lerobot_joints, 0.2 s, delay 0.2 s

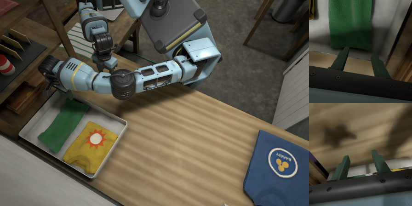R joints 127 9 -85 102 88 -90 56, 441 55 128, 13 10 -99, -61 79 0, 53. L joints 128 6 -96 51 95 -89 -99, 658 73 102, 4 4 -100, 59 -80 0, 53. Torso joints 340. Base. Camera 501 693 991, -23 -40 -89, -91 41 4
{"right_j1.pos": 126.7, "right_j2.pos": 8.8, "right_j3.pos": -84.5, "right_j4.pos": 102.5, "right_j5.pos": 88.4, "right_j6.pos": -89.8, "right_j7.pos": 56.1, "right_grip.pos": 48, "left_j1.pos": 128.2, "left_j2.pos": 6.1, "left_j3.pos": -96.3, "left_j4.pos": 50.6, "left_j5.pos": 95.3, "left_j6.pos": -89.4, "left_j7.pos": -99.5, "left_grip.pos": 48, "t1.pos": 339.5, "forward.pos": 0.0, "left.pos": 0.0, "turn_left.pos": 0.0}

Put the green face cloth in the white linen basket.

{"right_j1.pos": 127.8, "right_j2.pos": 10.1, "right_j3.pos": -85.0, "right_j4.pos": 105.2, "right_j5.pos": 90.0, "right_j6.pos": -89.8, "right_j7.pos": 58.0, "right_grip.pos": 55, "left_j1.pos": 131.2, "left_j2.pos": 12.8, "left_j3.pos": -95.0, "left_j4.pos": 61.9, "left_j5.pos": 95.3, "left_j6.pos": -91.4, "left_j7.pos": -97.0, "left_grip.pos": 55, "t1.pos": 339.9, "forward.pos": 0.0, "left.pos": 0.0, "turn_left.pos": 0.0}
